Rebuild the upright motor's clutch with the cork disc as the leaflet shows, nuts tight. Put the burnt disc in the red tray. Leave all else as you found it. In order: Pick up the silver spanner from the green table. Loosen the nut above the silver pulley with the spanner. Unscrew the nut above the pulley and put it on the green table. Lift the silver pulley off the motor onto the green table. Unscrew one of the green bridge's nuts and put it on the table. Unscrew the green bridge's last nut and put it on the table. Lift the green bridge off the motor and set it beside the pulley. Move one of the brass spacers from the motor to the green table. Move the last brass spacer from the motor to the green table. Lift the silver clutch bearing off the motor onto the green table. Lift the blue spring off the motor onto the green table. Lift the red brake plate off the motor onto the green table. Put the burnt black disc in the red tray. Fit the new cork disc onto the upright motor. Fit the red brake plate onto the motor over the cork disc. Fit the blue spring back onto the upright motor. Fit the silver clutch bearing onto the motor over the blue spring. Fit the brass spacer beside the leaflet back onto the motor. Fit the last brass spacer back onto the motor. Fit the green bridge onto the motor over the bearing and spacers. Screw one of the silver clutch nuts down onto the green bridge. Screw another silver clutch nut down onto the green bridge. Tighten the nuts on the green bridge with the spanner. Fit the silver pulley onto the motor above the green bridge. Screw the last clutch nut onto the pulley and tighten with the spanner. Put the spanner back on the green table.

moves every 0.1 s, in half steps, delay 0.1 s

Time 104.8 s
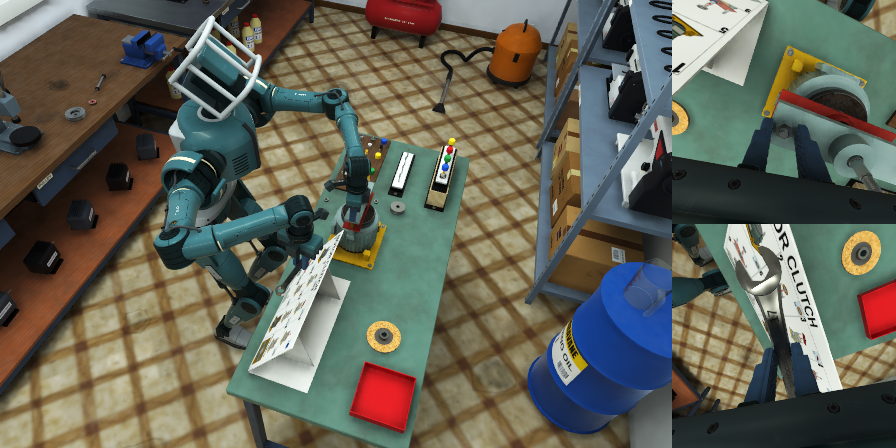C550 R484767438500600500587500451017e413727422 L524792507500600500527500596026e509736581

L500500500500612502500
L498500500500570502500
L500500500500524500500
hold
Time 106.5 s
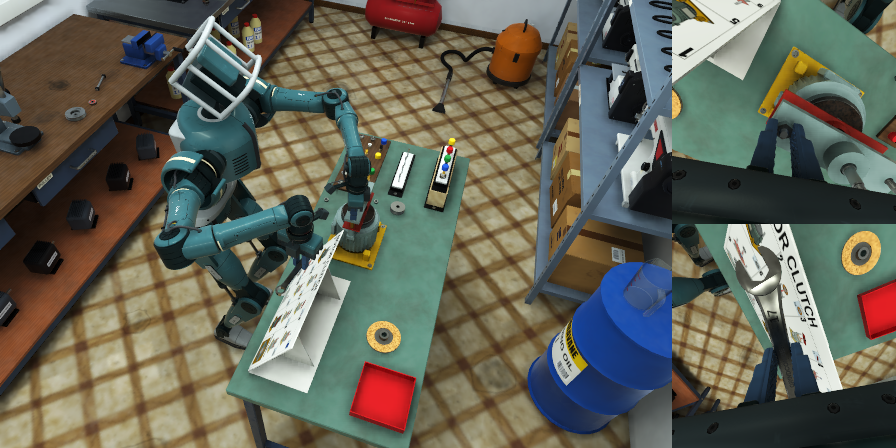C550 R484767438500600500587500451017e413727422 L524792507500600500492500600016e509735581

L500500500500384498500
L500500500502382498500
L500498500502382500500
L500498500500380500500
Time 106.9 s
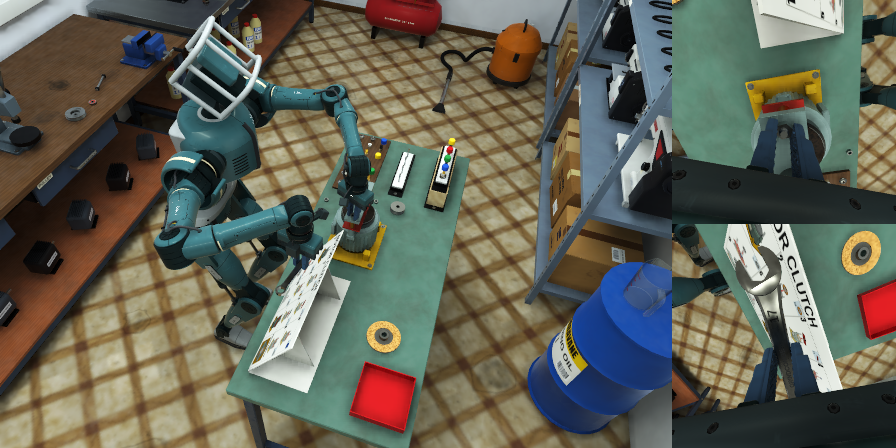C550 R484767438500600500587500451017e413727422 L524792507500600500419500558016e508732581

L500498500500380498500
L500498500500382498500
L500498500500382498500
L500498500500382498500
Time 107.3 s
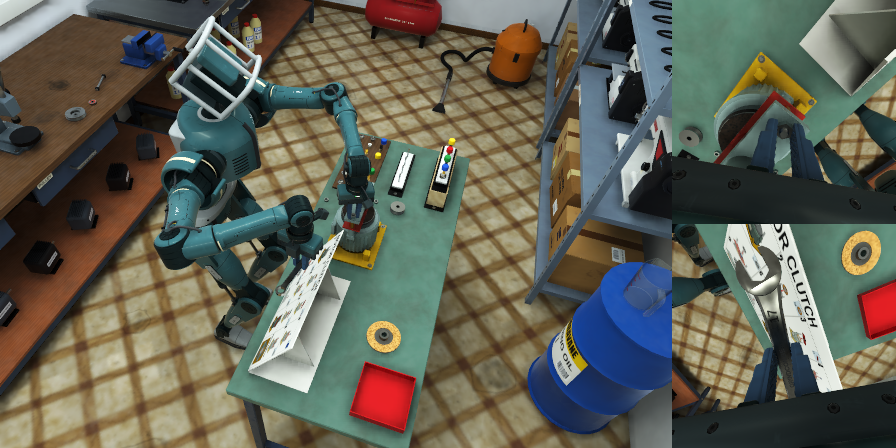C550 R484767438500600500587500451017e413727422 L524792507500600500403500474016e507730580

L500498500500382498500e492478494
L500498500500380500500
L500498500502382500500
L502498502502382500500
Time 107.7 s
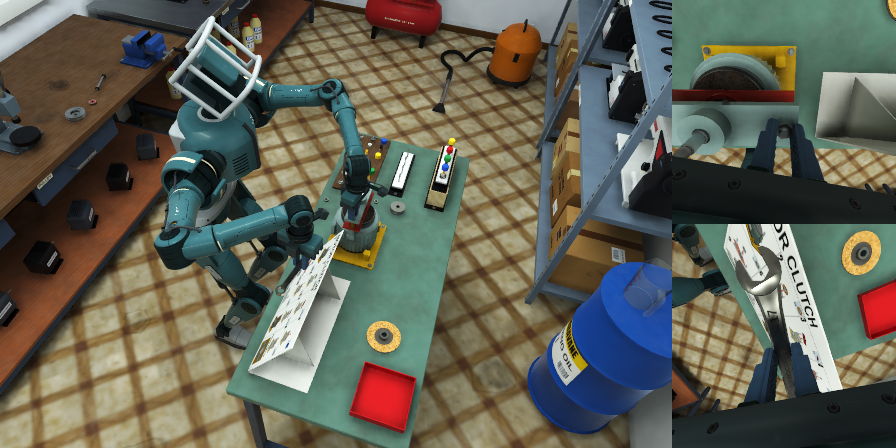C550 R484767438500600500587500451017e413727422 L524792507500600500468499405016e505725579

L502498502500382498500
L502498502502384498500
L502498502502382500500
L502498502500382500500
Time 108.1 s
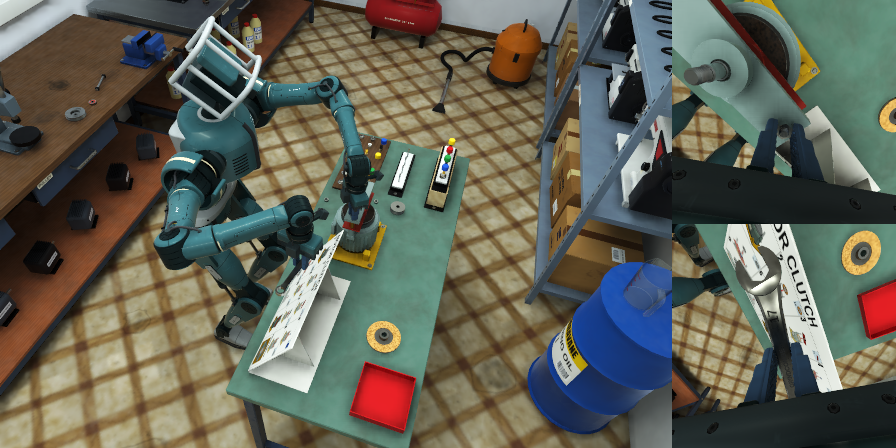C550 R484767438500600500587500451017e413727422 L524792507500600500551500414016e504722578

L502498502500388498510e485474491
L502498502502430498500
L500498500502474500500
hold
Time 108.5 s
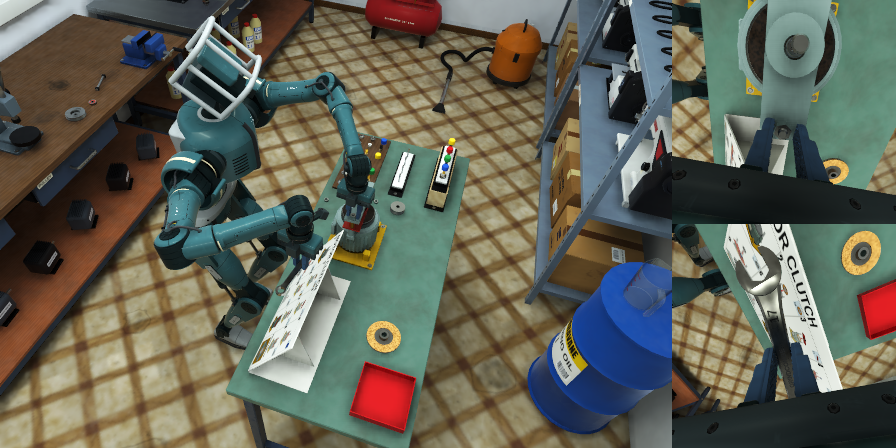C550 R484767438500600500587500451017e413727422 L524792507500600500592500461026e502719577

L500500500500508500500
L500500502500550500500
L500500502500592500500
L500502500500614502500
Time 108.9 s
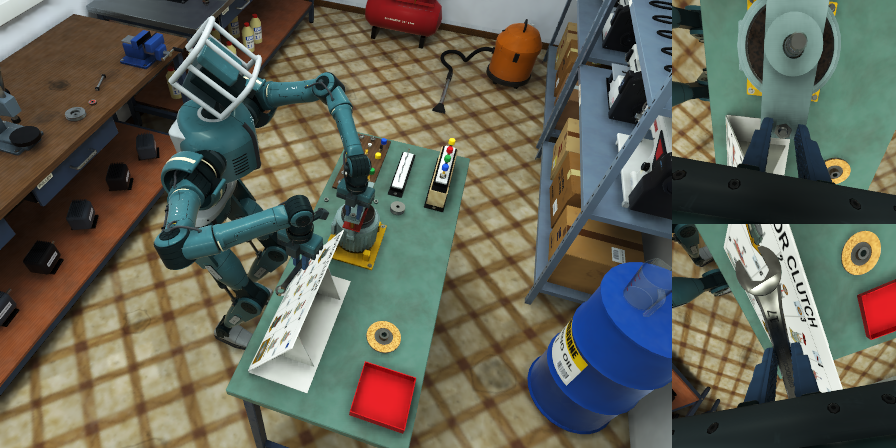C550 R484767438500600500587500451017e413727422 L524792507500600500586500449026e502719577

L500502500500618502500
L500500500498620500500
L500500500498618500500
L498500500500616500500
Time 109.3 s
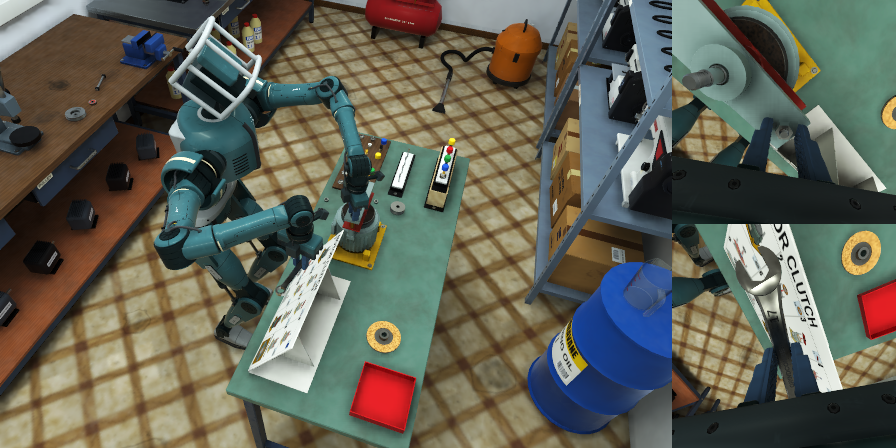C550 R484767438500600500587500451017e413727422 L524792507500600500508500400026e505725579

L498500500500618500500
L500500500500618500500
L500502500500618502500e504512500
L500500500500618500500
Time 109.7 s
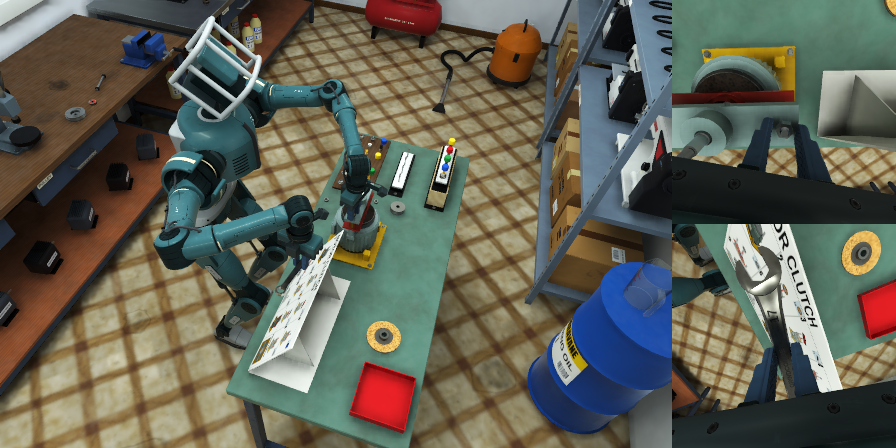C550 R484767438500600500587500451017e413727422 L524792507500600500429500430026e507728580

L498500498500620500500
L500500500500616500500
L500500500500616502500
L500500500500620502500
